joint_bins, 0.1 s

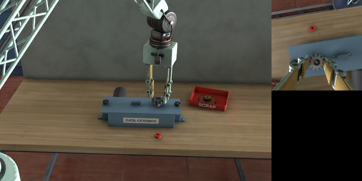R joints 47 39 103 0 39 -31, 551 -568 120, 0 0 -100, 29 96 0, 48. Torso joints 150. Base. Camera -731 -521 884, 87 3 -50, 4 -100 1

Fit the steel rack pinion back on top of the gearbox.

128 128 128 128 128 128 61 128 128 128 128
